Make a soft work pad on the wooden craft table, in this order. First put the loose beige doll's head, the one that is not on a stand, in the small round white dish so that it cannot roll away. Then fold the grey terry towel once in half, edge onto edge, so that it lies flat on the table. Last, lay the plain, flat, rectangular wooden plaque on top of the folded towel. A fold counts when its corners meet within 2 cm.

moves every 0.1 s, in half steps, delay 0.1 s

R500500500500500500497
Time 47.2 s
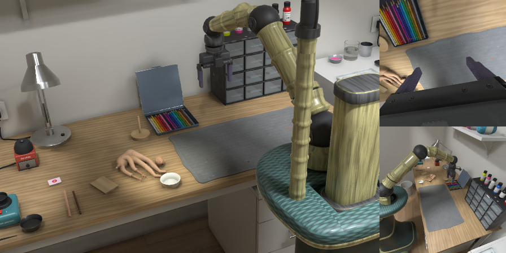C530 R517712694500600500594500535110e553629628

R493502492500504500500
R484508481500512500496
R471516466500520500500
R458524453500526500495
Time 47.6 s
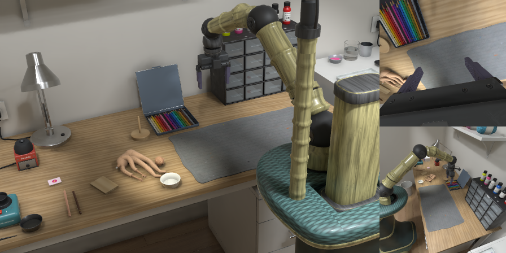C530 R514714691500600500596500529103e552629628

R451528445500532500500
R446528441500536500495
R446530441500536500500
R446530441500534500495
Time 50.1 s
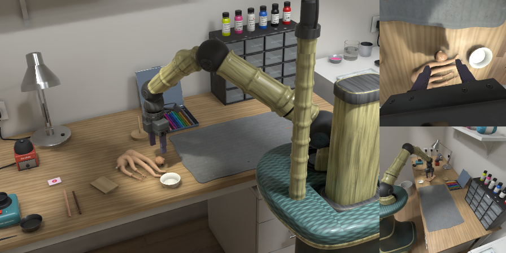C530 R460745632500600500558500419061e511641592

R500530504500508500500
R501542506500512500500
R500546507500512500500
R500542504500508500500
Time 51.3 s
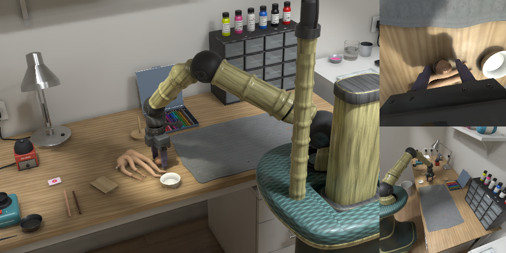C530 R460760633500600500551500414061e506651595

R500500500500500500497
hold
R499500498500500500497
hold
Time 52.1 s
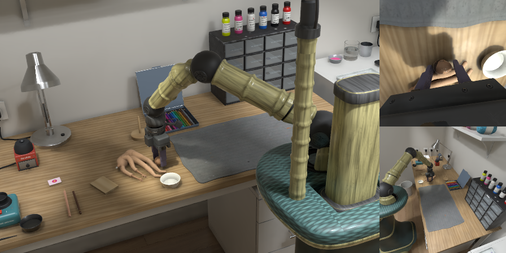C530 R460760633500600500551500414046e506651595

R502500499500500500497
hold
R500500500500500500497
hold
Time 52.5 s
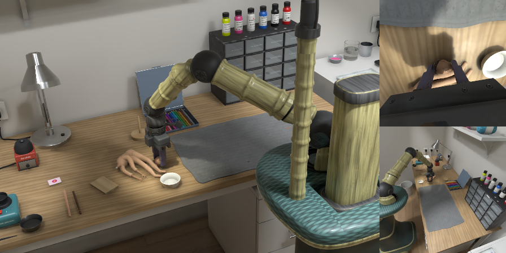C530 R460760633500600500551500414043e506651595

hold
R500500500500500500497
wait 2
R500482500
R501464497
R505442488
R510434473
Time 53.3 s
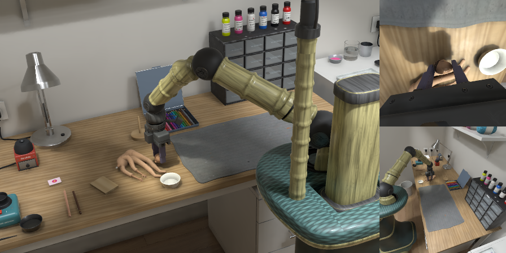C530 R460755633500600500551500414043e507649594

R519450447
R527476424
R531492412
R531500412
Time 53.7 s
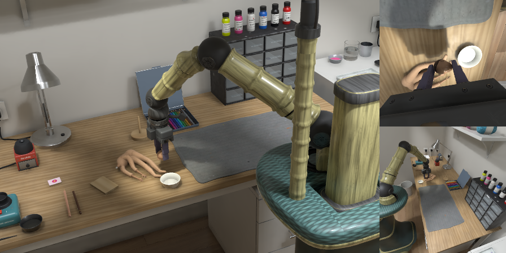C530 R464747620499600500550500414043e511637586

R528512423
R522522436
R514528461
R507528484499500498500
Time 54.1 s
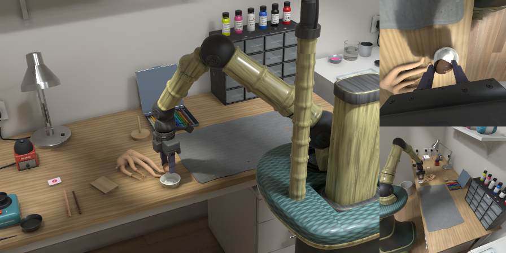C530 R470750604500600500551500414043e513632576

R502520496
hold
hold
hold
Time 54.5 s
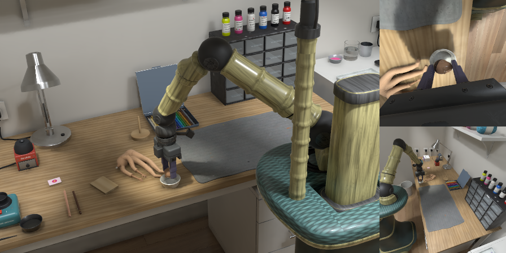C530 R470753603500600500550500414043e512634576

hold
R500504500
R500508500
R502512499
R502512499
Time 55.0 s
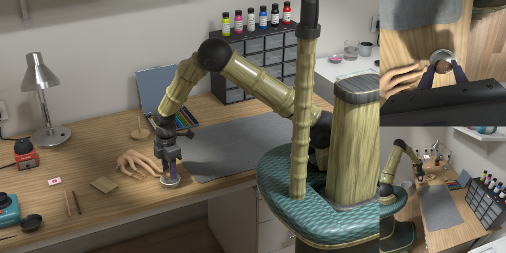C530 R470754604500600500550500414043e511634576

R502510499
R500510500
R500510500
R500510500
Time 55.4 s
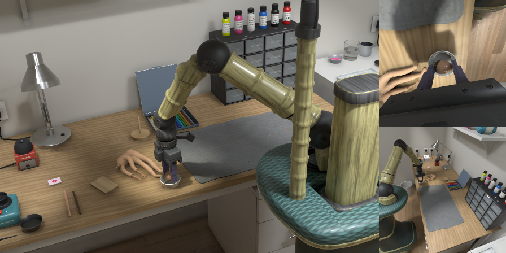C530 R470757603500600500550500414043e510636577

R500510500
R500500500500500500507
hold
hold
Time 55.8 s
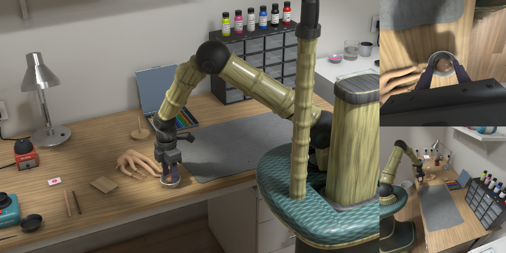C530 R470758603500600500550500414050e510637577

hold
hold
hold
hold
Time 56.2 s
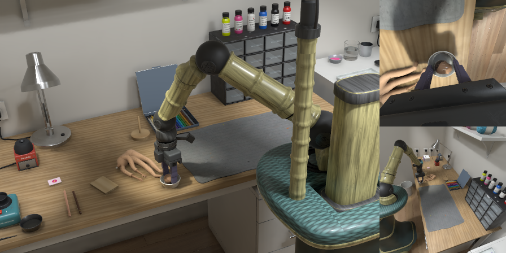C530 R470758603500600500550500414050e510637577

R500480500
R505458501
R523438507
R542434512500498500500
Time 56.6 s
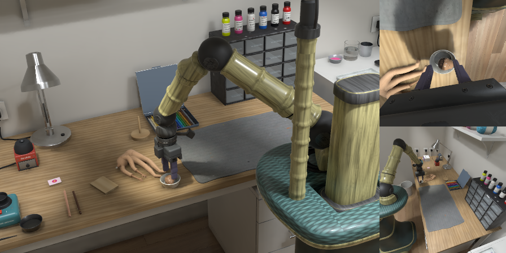C530 R471752604500600500550500414050e512634576

R555454518500486500500
R565478524500474500497
R580496529500472500500
R594500533500472500500
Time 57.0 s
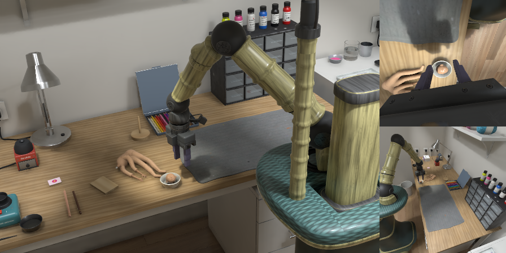C530 R484744608500600500561500421047e521624579

R598500532500474500500
R601502533500474500500
R601502533500474500500
R599502534499474498497
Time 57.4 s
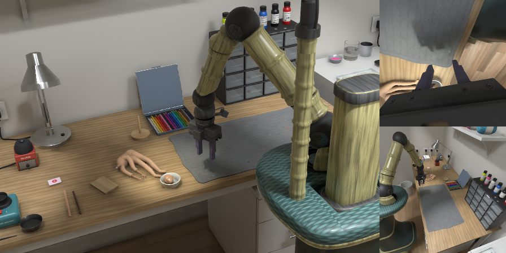C530 R506744615499600500575500434047e532617588

R599502534499474498500
R599502534500474500500
R599500534502474499500
R599500534502474499500
